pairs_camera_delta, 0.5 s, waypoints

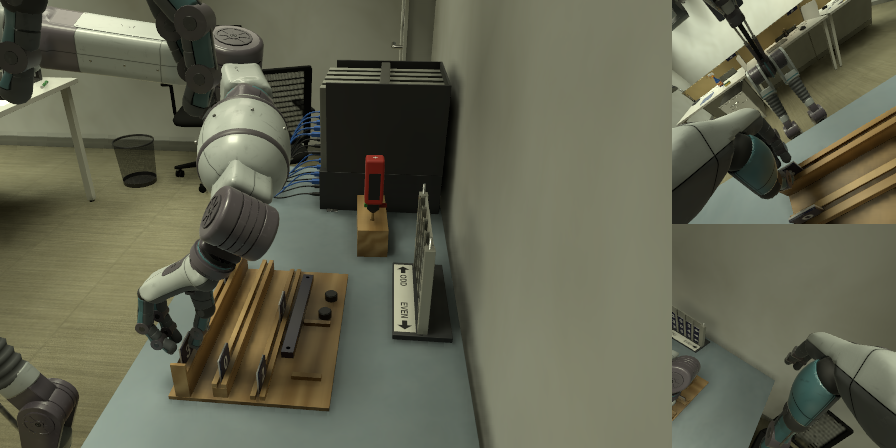R -170 -104 395, 0 88 47, 100 4 -7, 119, tips 21 -14 152, 30 130 154, 6 130 155. L -242 180 846, 0 88 47, 100 5 -9, 14, tips 21 -41 153, 30 -75 155, 6 -75 154. Base. Camera 1433, 0 -88 -47

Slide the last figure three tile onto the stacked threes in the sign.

R: position x=+0 y=+0 z=+0 thumb thumb_x=+0 thumb_y=+0 thumb_z=+0 index index_x=+0 index_y=+0 index_z=+0 middle middle_x=+0 middle_y=+0 middle_z=+0 | L: position x=+0 y=+4 z=+2 rotation rx=+0.0 ry=+0.1 rz=-0.1 grip=-14 thumb thumb_x=+0 thumb_y=-6 thumb_z=+0 index index_x=+0 index_y=+11 index_z=+0 middle middle_x=+0 middle_y=+9 middle_z=+0 | base forward=+0 left=+0 turn_left=+0.0
